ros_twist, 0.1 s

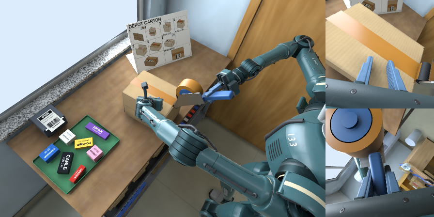R 415 -27 356, 30 89 -34, -65 -6 -76, 22. L 643 36 211, 28 -72 -64, -88 -45 12, 30. Base. Camera 293 549 1038, 28 -49 -82, -80 -60 9

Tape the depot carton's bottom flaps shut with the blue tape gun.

right_twist: {linear: {x: -0.076, y: -0.005, z: -0.057}, angular: {x: 0.00, y: -0.07, z: -0.02}}
right_gripper: {position: 0.000}
left_twist: {linear: {x: 0.000, y: 0.000, z: -0.010}, angular: {x: 0.00, y: 0.00, z: 0.00}}
left_gripper: {position: 0.030}
cmd_vel: {linear: {x: 0.000, y: 0.000}, angular: {z: 0.00}}
